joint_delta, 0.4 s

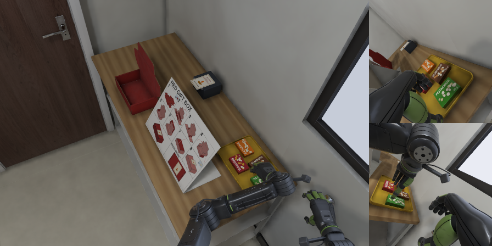R joints 8 11 -8 139 14 -78 5, 454 -144 150, 46 13 -88, 84 24 48, 66, tips 15 6 124, 21 87 125, 4 87 125, -12 88 121, -27 90 109. L joints 53 1 -52 86 3 -108 70, 553 15 92, 3 3 -100, -90 -43 -4, 66, tips 15 -6 125, 21 -87 125, 4 -87 125, -13 -88 121, -27 -87 109. Torso joints 394. Base. Camera -82 194 1188, 59 16 -79, 29 -96 3

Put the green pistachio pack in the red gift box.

R500500499501500499500501t500500500i500500500m500500500r500500500l499500500 L576420454290520514644499t500500500i500500500m500500500r500500500
